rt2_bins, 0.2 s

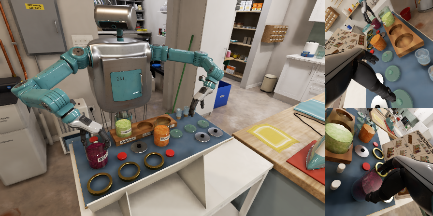R 513 -284 1014, -1 0 -100, 59 81 -1, 73, tips 15 4 125, 21 92 126, 4 93 125. L 502 262 1025, 0 0 -100, -27 96 0, 96, tips 16 12 123, 21 -106 124, 4 -106 125. Base. Camera 1086 -331 1480, -74 46 -49, 51 86 4

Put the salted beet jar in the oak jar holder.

0 129 136 145 128 126 120 101 128 130 127 128 125 126 129 125 127 128 128 128 128 128 128 0 128 128 128 128 128 128 128 128 128 128 128 128
